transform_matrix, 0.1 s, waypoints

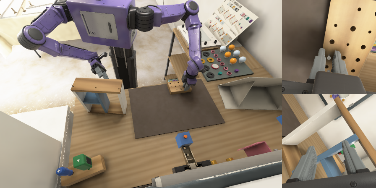R 326 53 184, 72 70 -1, 29 -28 91, 50. L 183 565 53, 0 0 -100, -92 -40 0, 17. Base. Camera 794 414 799, -54 -15 -83, -24 97 -2
right matrix: -0.636 0.290 0.715 0.326 0.656 -0.285 0.699 0.053 0.406 0.914 -0.009 0.184; gripper: 0.050
left matrix: 0.398 -0.918 -0.001 0.183 -0.918 -0.398 0.000 0.565 -0.001 0.001 -1.000 0.053; gripper: 0.017
base: 0.000 0.000 0.000

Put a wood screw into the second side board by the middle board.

right matrix: -0.637 0.281 0.718 0.327 0.660 -0.284 0.696 0.053 0.400 0.917 -0.005 0.184
left matrix: 0.398 -0.918 0.000 0.182 -0.918 -0.398 0.003 0.565 -0.003 -0.001 -1.000 0.054; gripper: 0.000
